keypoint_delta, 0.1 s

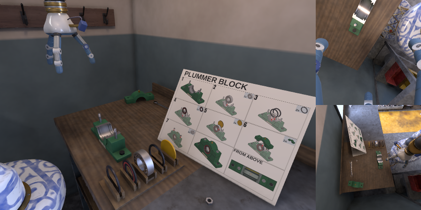R -300 133 600, 0 100 0, -79 0 -62, 142, tips 0 -82 147, 71 41 147, -71 41 147. Base. Camera 1292, 0 43 90, 100 -1 0

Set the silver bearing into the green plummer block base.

R503500498504500495498500503t500502500i499499500m501499500
